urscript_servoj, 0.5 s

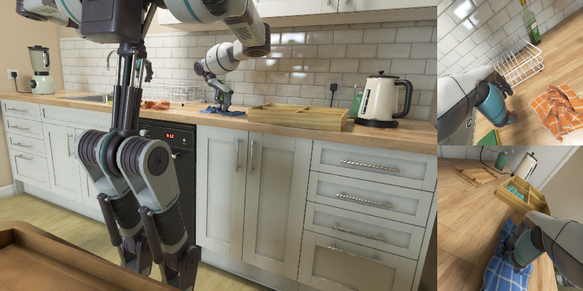R joints 88 -1 -98 62 67 -111 154, 717 85 931, 0 -1 -100, -1 -100 1, 0, tips 21 39 153, 28 58 153, 7 58 153. L joints 120 82 -121 97 79 -43 20, 660 594 1073, 0 1 -100, -100 0 0, 45, tips 22 -25 153, 30 -91 154, 5 -91 155. Torso joints 552. Base. Camera -654 -606 1128, 86 45 -25, 47 -88 3
servoj([1.5372, -0.0160, -1.7177, 1.0836, 1.1646, -1.9452, 2.6949]) # right
rq_move(255) # right
set_thumb([0.021, 0.039, 0.153]) # right
set_index([0.028, 0.058, 0.153]) # right
set_middle([0.007, 0.058, 0.153]) # right
servoj([2.1016, 1.4329, -2.1038, 1.6870, 1.3781, -0.7570, 0.3473]) # left
rq_move(158) # left
set_thumb([0.022, -0.025, 0.153]) # left
set_index([0.030, -0.091, 0.154]) # left
set_middle([0.005, -0.091, 0.155]) # left
set_torso([0.552])
set_base([0.000, 0.000, 0.0000])

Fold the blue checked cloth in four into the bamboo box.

servoj([1.5697, -0.0088, -1.7186, 1.1082, 1.1948, -1.9635, 2.7023]) # right
set_thumb([0.025, 0.067, 0.143]) # right
set_index([0.029, 0.042, 0.146]) # right
set_middle([0.007, 0.051, 0.149]) # right
servoj([2.1010, 1.4325, -2.1041, 1.6862, 1.3788, -0.7564, 0.3467]) # left
rq_move(157) # left
set_middle([0.005, -0.091, 0.154]) # left
set_base([0.000, 0.000, -0.0001])
